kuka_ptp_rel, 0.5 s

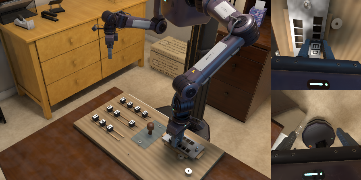R joints -2 0 -12 114 -1 -112 33, 417 -146 892, 0 0 -100, -34 -94 0, 110. L joints 71 86 -107 85 -53 2 25, 337 557 810, 0 0 -100, 90 44 0, 33. Torso joints 783. Base. Camera 778 1218 1656, -28 -75 -60, -94 35 1

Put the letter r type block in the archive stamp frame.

R: PTP_REL {A1 -0.01, A2 -0.03, A3 0.10, A4 -0.02, A5 -0.01, A6 0.02, A7 -0.10}
L: PTP_REL {A1 3.74, A2 3.99, A3 4.92, A4 8.12, A5 -8.61, A6 -3.22, A7 2.95}
